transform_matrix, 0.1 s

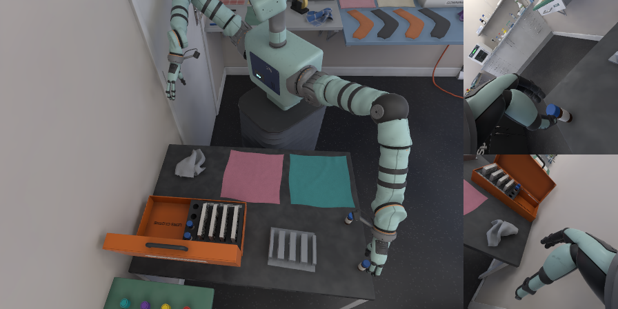R 430 -176 274, 0 0 -100, 86 50 0, 81, tips 13 -10 103, 18 89 104, 3 90 105. L 279 746 85, 3 2 -100, -69 -72 -4, 36, tips 13 -15 104, 17 -63 105, 4 -64 105. Base. Camera 709 720 1010, -29 -52 -80, -82 57 -8
right matrix: -0.502 0.865 0.000 0.430 0.865 0.502 -0.001 -0.176 -0.001 0.000 -1.000 0.274; gripper: 0.081; thumb: 0.013 -0.010 0.103; index: 0.018 0.089 0.104; middle: 0.003 0.090 0.105
left matrix: 0.721 -0.692 0.034 0.279 -0.693 -0.721 0.023 0.746 0.009 -0.040 -0.999 0.085; gripper: 0.036; thumb: 0.013 -0.015 0.104; index: 0.017 -0.063 0.105; middle: 0.004 -0.064 0.105
base: 0.000 0.000 0.000

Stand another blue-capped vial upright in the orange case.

right matrix: -0.502 0.865 0.001 0.430 0.865 0.502 0.000 -0.176 -0.001 0.001 -1.000 0.274
left matrix: 0.721 -0.692 0.035 0.279 -0.693 -0.721 0.023 0.747 0.009 -0.041 -0.999 0.084; middle: 0.004 -0.063 0.105
base: 0.000 0.000 0.001
